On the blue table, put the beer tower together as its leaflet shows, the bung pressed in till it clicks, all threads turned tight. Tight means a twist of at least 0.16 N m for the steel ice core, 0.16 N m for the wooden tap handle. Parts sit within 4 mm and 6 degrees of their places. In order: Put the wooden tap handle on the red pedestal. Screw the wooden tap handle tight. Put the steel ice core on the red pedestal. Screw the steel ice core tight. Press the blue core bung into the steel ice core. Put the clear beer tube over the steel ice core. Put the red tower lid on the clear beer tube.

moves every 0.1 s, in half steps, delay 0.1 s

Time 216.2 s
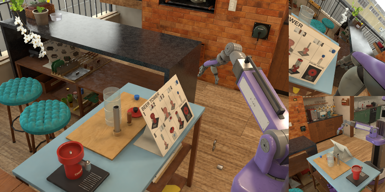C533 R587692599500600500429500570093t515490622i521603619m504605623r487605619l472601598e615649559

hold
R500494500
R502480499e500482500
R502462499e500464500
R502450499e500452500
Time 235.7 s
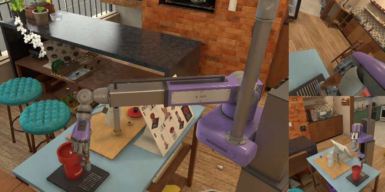C533 R438716481499600500493500400038t515521622i521574623m504574623r488575620l473576607e462665512

Rt500502500i500497500m500499500r500498500l500498500
Rt500506500i500493500m500496500r500494500l500495500
Rt500509500i500491500m500492500r500491500l500492500
Rt500511500m500490500r500489500l500493500
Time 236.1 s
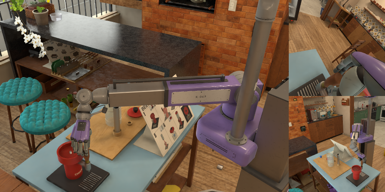C533 R438716481499600500493500400032t515524622i521570623m504572623r488571620l473572608e461665512

Rt500505500i500493499m500493500r500494500l500493500
Rt500500499i500497500m500499500r500495500l500494500
Rt501508497i500493499m500498499r500497500
Rt502517494i500490498m500496498
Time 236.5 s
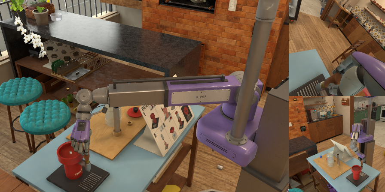C533 R438716481499600500493500400023t515529622i521566623m504567623r488562620l472564608e461665512

Rt503523491i499486496m500494497l500499500
Rt502516495i499490498m500495498
Rt501514495
hold
hold
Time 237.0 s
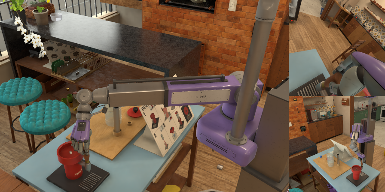C533 R438716481499600500493500400020t515531622i521565623m504567623r488560620l472562608e462665512

R500498500499504498500
R502498499499512498500
R502498499499534498500
R502498499500560500500
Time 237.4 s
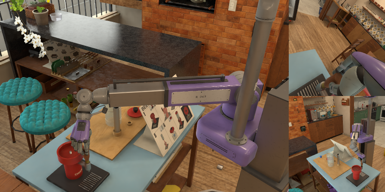C533 R438716481500600500489500401020t515530622i521564623m504567623r488560620l472562608e462666512

R502498499502580499500
R502500499502594499500t502516495
R502500499501598502500t503518493i499489497
R502498499501598502500t503520492i499488497m501494498
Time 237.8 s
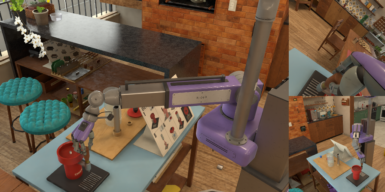C533 R438716480502600500437501422020t514530622i521564623m504567623r488560620l472562608e476665508

R500498500501600502500t503521492i499487497
R500498500503598501500i500486497
R500498500503600501500t502520493
R500500500503600501500
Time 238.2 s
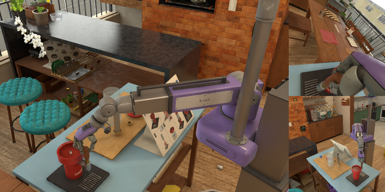C533 R437716480501600499401501485020t515531621i521565623m504567623r488560620l472562608e488665495

R501498502503600501500
R501498502504598500500
R502498503503600498500t504520492m500492497
R502498503503600498500
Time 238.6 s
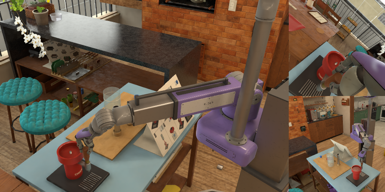C533 R437716479500600499418501557020t514531622i522564623m505567623r488560620l472562608e485665477

R502498503503600498500
R502498503502596499500
R504498502502574499500
R503498501501548497500t501516495i498490498m500495499
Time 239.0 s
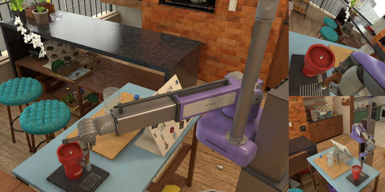C533 R436716480499600499478501598019t516531622i522564623m504567622r488560620l472562608e470665465

Rt500505498i499497499m500499499
R504498500499492498500t499500500i500501500m500501500
R504500500500460500500t500499500r500501500l500501500
R504500500500432500500m500501500r500502500l500502500
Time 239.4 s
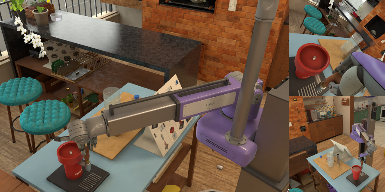C533 R436716480500600499496501600022t516530622i522566623m504567622r488560620l472562608e464665463

R504500500500412500500t499499500i500500499m500501500
R503498498498404501500t499497500i500502500m500503500r500504500l500504500
R504498500498400501500t499492499i500509499m500507500r500508500l500509500
R504498500498398501500t499492500i499512499m500508500r500512500
